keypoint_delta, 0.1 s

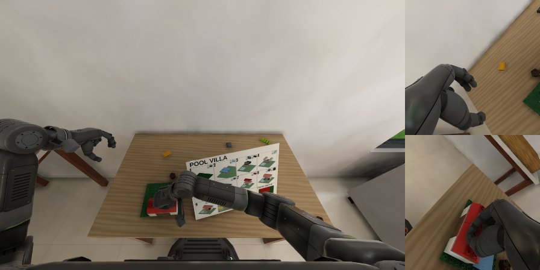R -154 648 172, 2 100 1, -100 2 -5, 0, tips 15 42 120, 17 52 122, 7 44 66, -10 40 59, -21 39 53. L -369 417 303, 1 100 1, -26 1 -97, 50, tips 15 -14 125, 24 -79 125, 6 -79 125, -10 -40 66, -22 -39 59. Base. Head 0 47. Camera 729, 0 73 68, 100 0 0

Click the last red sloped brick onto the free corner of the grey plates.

R502488502497500500497500500t501500501i500501501m500500497r500501498l500501498 L499500501t500500500m500500500r500500500l500500499 B500500500
